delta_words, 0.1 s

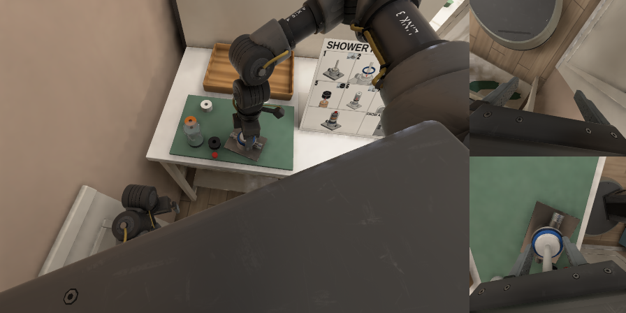R 40 572 353, 0 100 0, 18 0 -98, 56. L -280 774 132, -3 100 -5, -97 -4 -22, 110. Camera 1439, 0 90 44, 100 0 0

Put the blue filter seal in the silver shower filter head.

R right 0 open 16 L right 0
